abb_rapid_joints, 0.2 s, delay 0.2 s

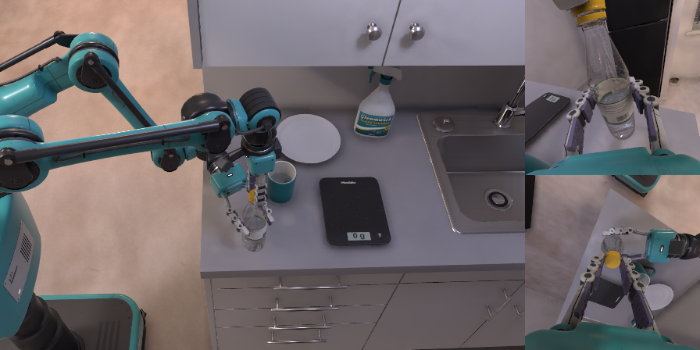R joints -19 49 98 0 90 4, 691 45 228, 0 0 -100, -26 97 0, 30. L joints 8 65 158 80 69 93, 693 38 101, 48 -86 -17, -87 -49 0, 57. Torso joints 278. Camera 641 -629 1162, 6 61 -79, 100 -5 3
T_ROB_R: MoveAbsJ [-18.8,49.5,97.6,-0.3,89.7,3.7], vmax, fine, tool0;
T_ROB_R: g_MoveTo 29.9;
T_ROB_L: MoveAbsJ [8.2,64.7,158.1,79.5,69.0,93.5], vmax, fine, tool0;
T_ROB_L: g_MoveTo 57.0;
Set_torso [277.7];

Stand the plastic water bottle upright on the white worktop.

T_ROB_R: MoveAbsJ [-18.7,49.5,97.9,0.1,89.6,61.9], vmax, fine, tool0;
T_ROB_R: g_MoveTo 0.0;
T_ROB_L: MoveAbsJ [8.0,64.5,158.3,79.2,68.2,93.9], vmax, fine, tool0;
T_ROB_L: g_MoveTo 48.0;
